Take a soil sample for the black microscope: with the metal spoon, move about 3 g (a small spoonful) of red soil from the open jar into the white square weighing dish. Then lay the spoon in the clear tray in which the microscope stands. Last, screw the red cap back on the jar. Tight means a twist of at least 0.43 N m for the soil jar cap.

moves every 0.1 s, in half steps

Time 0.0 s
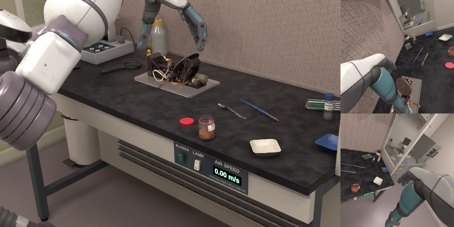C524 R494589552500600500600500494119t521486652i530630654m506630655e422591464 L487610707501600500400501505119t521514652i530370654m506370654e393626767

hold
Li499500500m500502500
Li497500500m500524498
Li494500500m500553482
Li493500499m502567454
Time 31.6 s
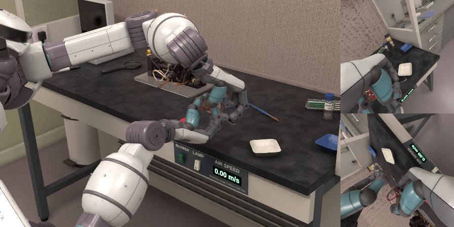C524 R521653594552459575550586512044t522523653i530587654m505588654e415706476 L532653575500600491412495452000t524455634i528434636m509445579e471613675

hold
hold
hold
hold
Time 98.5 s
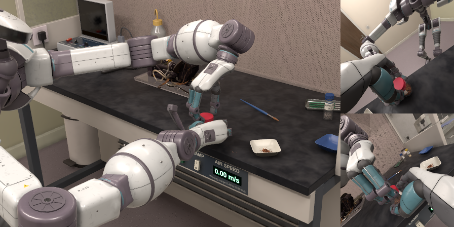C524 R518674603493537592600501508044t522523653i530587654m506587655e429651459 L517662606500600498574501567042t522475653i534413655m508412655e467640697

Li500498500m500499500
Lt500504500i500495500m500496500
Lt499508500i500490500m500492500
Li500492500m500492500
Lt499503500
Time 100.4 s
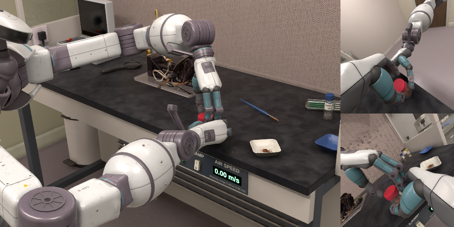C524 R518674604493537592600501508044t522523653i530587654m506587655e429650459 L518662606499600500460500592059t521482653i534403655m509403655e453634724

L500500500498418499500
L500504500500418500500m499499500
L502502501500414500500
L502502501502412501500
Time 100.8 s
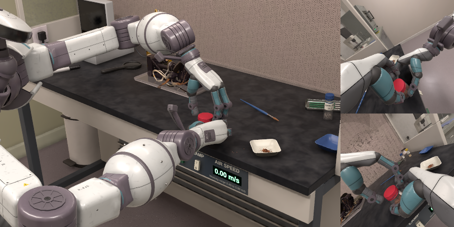C524 R518674604493537592600501508044t522523653i530587654m506587655e429650459 L518662606499600498414500552059t521482653i534403655m509403655e451628725

L502502501502406501500
L500504500503404500500
L502506501504414501500e537474433
L502508501504434501500
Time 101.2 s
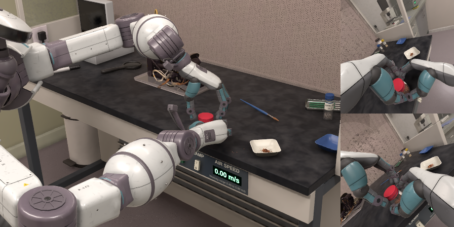C524 R518674604492537592600501508044t523523653i530587654m506587655e429650459 L518662606500600496401499488057t521482653i534406654m509402655e458624715

L500506503504462501500i500496500
R500500500 Li500495500
hold
L500502500502500501500
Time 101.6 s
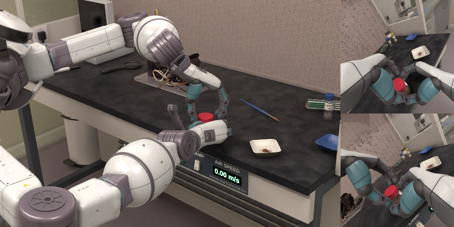C524 R518674604493537592600501508044t523523653i530587654m506587655e429650459 L518662606500600497404499471059t521482653i534402654m509402655e460623710

Rt502536491i500479495m500486496 Lt500498500i500499500m500502500
R500500500t502538489i499477493m500485495 Lt500495500m500505500
Rt502539489 Lt500495500
Ri499476493 Lt500495500m500505500
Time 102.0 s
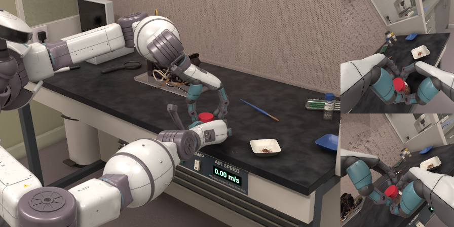C524 R518674603493537592600501508043t522523653i529587654m505587655e429650459 L518663606500600498404499471055t521478653i534400654m509406655e460623710

Lt500496500m500505500
Lt500501500m500505500
Lm500505500
Lm501505500
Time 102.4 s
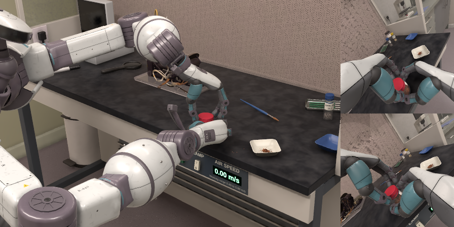C524 R518674604493537592600501508043t522523653i530587654m505587655e429650459 L518663606500600498404499471051t521478653i534400654m509412655e460623710

Lm501505500
Lt500499500m500501500
Lt501486498i499507500m499506498
Lt502472494i499513499m499512495
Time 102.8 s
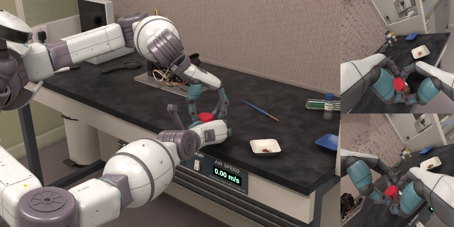C524 R518674603493537592600500508043t522523653i530587654m505587655e429650459 L518663606500600498404499471049t521477653i534401654m509414655e460623710

Lt503464490i499518498m499517493
hold
Lt502466490i499512498m499523492
hold
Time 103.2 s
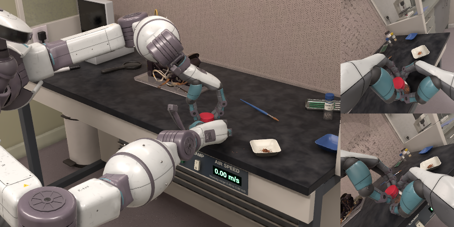C524 R518674603493537593600501507043t523524653i529587655m505587655e429650459 L518663606500600498404499471038t523472653i533413654m508414655e460623710

Rt500538489
L503500500500502500500t501466490
L501500498500514500500
L500500500500528500500
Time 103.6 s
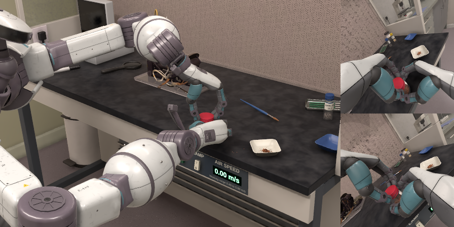C524 R518674603493537593600501507043t523524653i529587655m505587655e429650459 L518663606500600498403499475038t523472653i533414654m508415655e460623711

L502500501498540499500e481510538
L502500501498550499500
L502500501498556499500
L503500500498556499500e475514541
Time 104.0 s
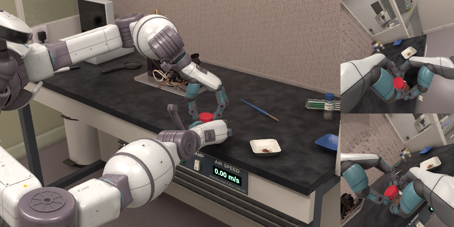C524 R518674603493537592600501507043t523524653i529587655m505587655e429651459 L518663606499600499400500509038t523473653i533414654m508415655e456626719

L502500501498556499500
L502500501498556499500t500465489
L503500500497556500500
L503500500497556500500
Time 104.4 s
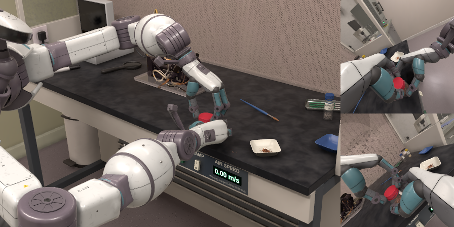C524 R518674603493537592600501507043t522524653i529587655m505587655e429651459 L518663606499600499412500548038t523472653i533414654m508415655e452629725

L503500500497556498500e491516513
L503500500497556498500
L503500500498556499500t499465489m500522491
Rt500538489m502484495 L504500501497556500500
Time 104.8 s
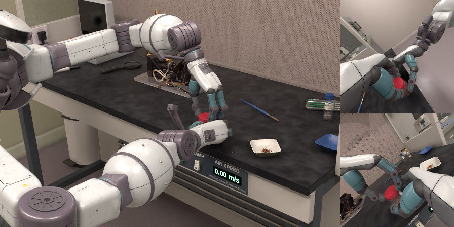C524 R518674603493537592600501507043t522524653i529587655m505587655e428650459 L518663606499600499439500579038t523472653i533414654m508415655e451633726

L506500499497556500500
L503500500498556499500e514518480
L504498498498556499500t498466490
L504498498498556499500
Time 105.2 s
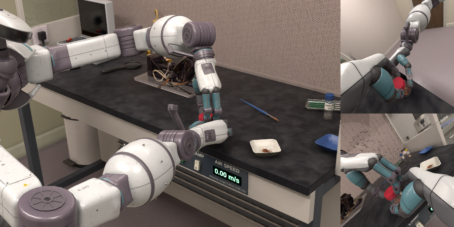C524 R518674603493537592600501507043t522524653i530587655m506588655e428650459 L518663606499600499475501597038t523472653i533414654m508415655e454638723

L504500498498556499500
L503498500500556500500e526510460
L501498498500556500500
L502498497500558500500t496466490
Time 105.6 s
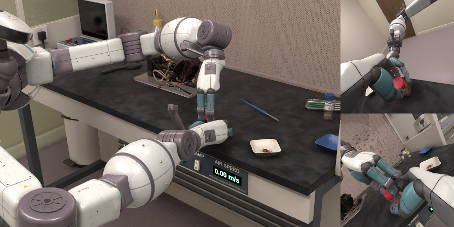C524 R518674603493537592600501507043t522524653i530587655m506587655e428651459 L518663607499600499515502599038t525472653i533413654m508415655e459641715

L502498497498558499500e528500446
L501500498501556498500t491467489
L498496499501544498500
Rt497540489m500487496 L500498497500530500500t486468489i500512497
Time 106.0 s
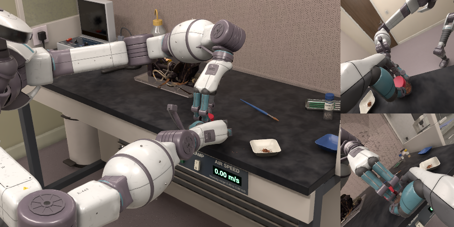C524 R519674603494537593600501506043t524522654i529586654m506585654e428652459 L518663606500600498549502587036t531470653i532411654m507417655e463641706

R500500500500500500500 L500500500500488500500
Lt483468489
hold
R496500502 L499498502
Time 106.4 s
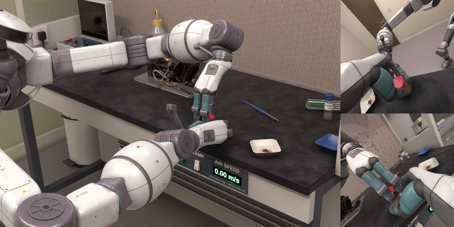C524 R519674603496538593600500504043t523521654i529585654m505585654e428654459 L518663606500600498542502591037t527470653i533412654m507416655e463642707

hold
R498500503t498521496i500489497m501494498 Lt494484496i500506499m501511496
Rt500500499i500499500m500499500 Lt501500500i500501500m500501500
Rt500499500i500501500m500501500 Lt500501500i500499500m500499500
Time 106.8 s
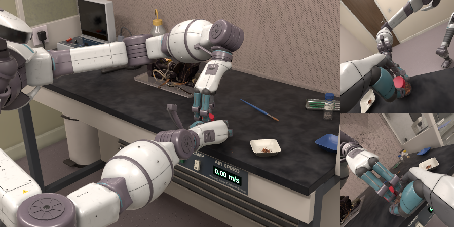C524 R519674603496538593600501504045t523520654i529585654m505585654e428654459 L518663606500600498543502590038t528471653i534411654m507415655e463642707

hold
Rt499501500i500501500m500501500 Lt498500500i500499500m500499500
Rt500501500i500501500m500502500 Li500499500m500499500
Rt500497500i500505500m500506500 Lt498504500i500495500m500495500
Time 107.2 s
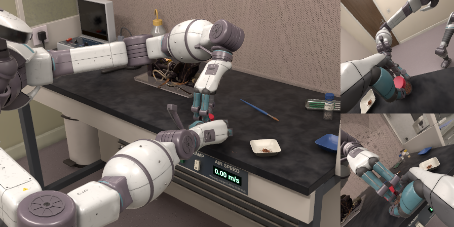C524 R519674603495537593600500505048t523518654i529588654m505587654e428653459 L518663606500600498544502590042t528474653i534410654m507413655e463642707

Rt499496499i500510500m500510500 Lt495509499i500489500m501488499
Rt499495499i500514500m500512500 Lt494512500i500487501m502486499
Rt499495499i500513500m501512500 Lt495511500i500487501m502487499
Rt499494500i500511500m501511500 Li500493500
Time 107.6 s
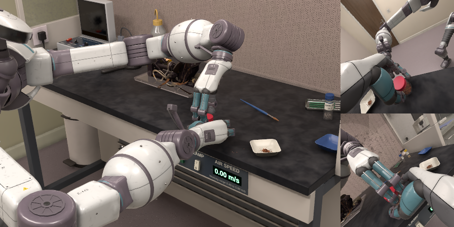C524 R519674603494537593600501506066t522514653i529601654m505599654e428652459 L518663606500600498544502590066t523484653i534396655m508399655e463642707

Ri500505500 Li500498500m501497500
Li500501500
Li500502500
Li500503500
Rt500501500
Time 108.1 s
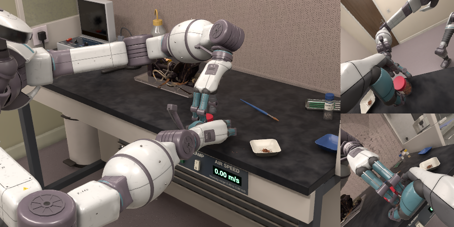C524 R519674603494537593600501506077t521509653i529606654m506606654e428652459 L518663606500600498544502590072t521488653i534395655m509396655e463642707

L500492500500498500500
L500478500500494500500e498482506
R500500493 L500454500500488500500
R500498483 L499428502500484500500
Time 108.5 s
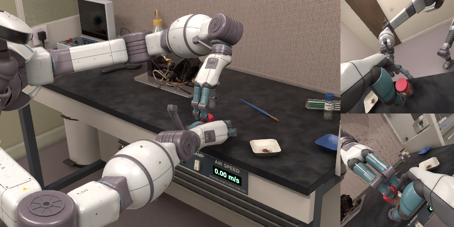C524 R519674603494537593600501506076t521510653i529606654m506606654e428652459 L519659606500600498540502592071t521488653i534397655m509396655e463639708

R499494463 L500410500500482500500
R502490442 L500406500500482500500e497448500
R503486423e458462465 L498420499500484500500e497452500
R504476415e448498463 L500442500500490500500e497466500
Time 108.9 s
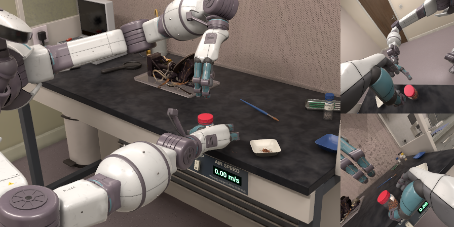C524 R519671589495537593600500506076t521510653i529606654m506606654e422645453 L518638606500600498527502596071t521488653i534397655m509396655e462629708

R504476415 L500470500500494500500
R505474420
R502476438 L502500501
R500482458
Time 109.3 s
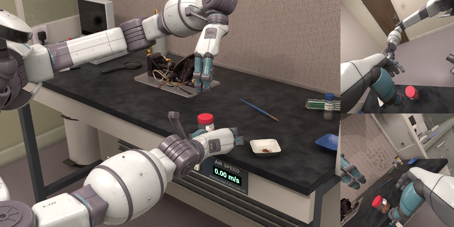C524 R520666574494537593600501506076t521510653i529606654m506606654e412649447 L518636607500600498525502597071t521488653i534397655m509396655e462627708

R501490478
R503496490
hold
L501500498
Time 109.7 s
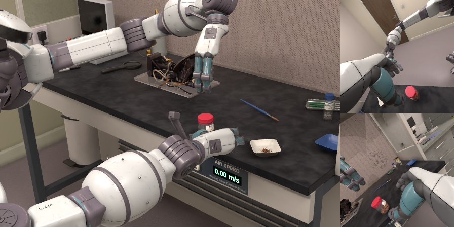C524 R520665572494537593600501506076t521510653i529606654m506606654e410650446 L518636607500600498525502597071t521488653i534397655m509396655e462627708

hold
hold
hold
L499500502
hold
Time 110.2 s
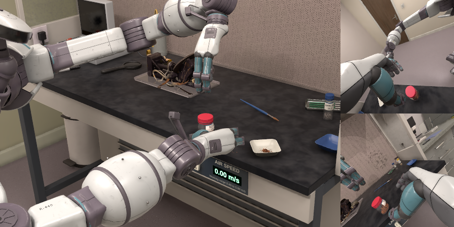C524 R520665572494537593600501506076t521510653i529606654m506606654e410650446 L518636607500600498525502597071t521488653i534397655m509396655e462627708

hold
hold
hold
hold
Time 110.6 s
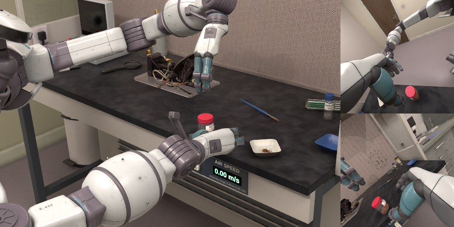C524 R520665572494537593600501506076t521510653i529606654m506606654e410650446 L518636607500600498525502597071t521488653i534397655m509396655e462627708

hold
hold
hold
